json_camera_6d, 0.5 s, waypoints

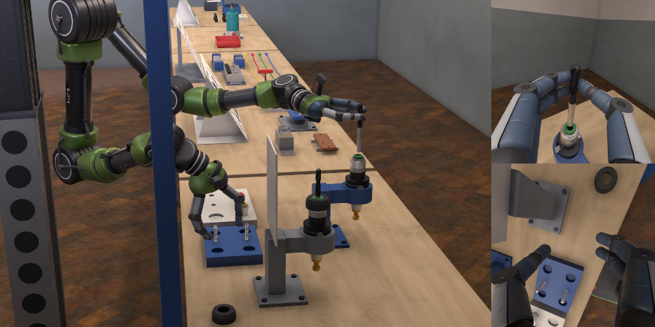R -53 144 1672, 28 95 15, -87 32 -37, 64, tips 0 -41 145, 12 40 146, -12 40 147. L 287 -123 1854, 91 22 -36, -42 33 -85, 6, tips 0 13 145, 12 -10 145, -12 -10 146. Base. Camera 1640, -1 -94 -33
{"right": {"position": [-0.053, 0.144, 1.672], "rotation": [0.398, 0.027, -0.917, -0.872, 0.320, -0.369], "gripper": 0.064, "thumb": [0.000, -0.041, 0.145], "index": [0.012, 0.040, 0.146], "middle": [-0.012, 0.040, 0.147]}, "left": {"position": [0.287, -0.123, 1.854], "rotation": [0.068, -0.917, -0.392, -0.420, 0.330, -0.845], "gripper": 0.006, "thumb": [0.000, 0.013, 0.145], "index": [0.012, -0.010, 0.145], "middle": [-0.012, -0.010, 0.146]}, "base": [0.000, 0.000, 0.000]}

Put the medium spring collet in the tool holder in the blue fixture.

{"right": {"position": [-0.047, 0.273, 1.563], "rotation": [0.003, 0.331, -0.944, -1.000, 0.015, 0.002], "gripper": 0.064, "thumb": [0.000, -0.041, 0.145], "index": [0.012, 0.040, 0.146], "middle": [-0.012, 0.040, 0.147]}, "left": {"position": [0.288, -0.123, 1.854], "rotation": [0.068, -0.917, -0.393, -0.420, 0.331, -0.845], "gripper": 0.000, "thumb": [0.000, 0.001, 0.140], "index": [0.012, -0.001, 0.141], "middle": [-0.012, 0.002, 0.141]}, "base": [0.000, 0.000, 0.000]}
